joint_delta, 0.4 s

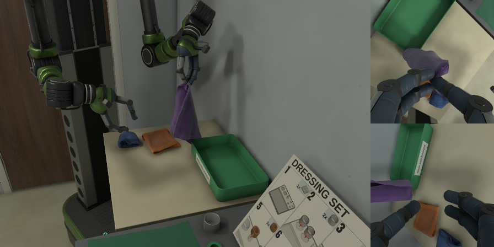R joints 14 -16 118 78 -91 82, 431 -111 1042, 38 54 -75, 2 -82 -57, 32, tips 0 -25 146, 12 24 147, -12 24 147. L joints 0 5 130 51 -108 122, 466 121 1144, 16 -14 -98, 10 -98 16, 0, tips 0 8 145, 12 -6 146, -12 -5 146. Torso joints 767. Base. Camera 1216 -578 1564, -63 59 -50, 67 74 2

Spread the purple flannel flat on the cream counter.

R578541449614535684499t500500500i500500500m500500500 L421560444473520561500t500477487i500517492m500518491 B500500500
